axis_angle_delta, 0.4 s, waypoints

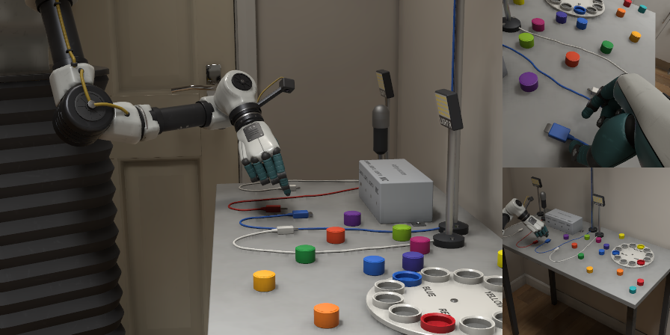R 342 -510 882, 33 -17 -93, -46 -89 0, 20, tips 15 21 123, 16 69 124, 6 43 73, -10 40 65, -21 39 59. Base. Camera -395 -1654 1202, 49 85 -20, 86 -51 -3

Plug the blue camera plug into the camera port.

position: 0.0 0.0 0.2; gripper: 2.6; thumb: 0.0 -0.3 0.1; index: -0.1 0.6 0.1; middle: 0.0 0.0 0.1; ring: 0.0 0.0 0.0; little: 0.0 0.0 0.1
base: 0.0 0.0 0.0
